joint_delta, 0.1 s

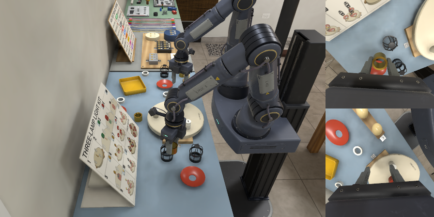R joints -73 41 -75 126 28 46 111, 341 -156 146, 0 1 -100, -78 62 0, 58. L joints 4 24 -2 113 -28 45 -20, 412 264 118, 0 0 -100, -56 -83 0, 40. Torso joints 524. Base. Camera 504 967 854, -6 -79 -61, -100 5 2

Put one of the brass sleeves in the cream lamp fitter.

R561438469528438465388500 L425491508558488486602490
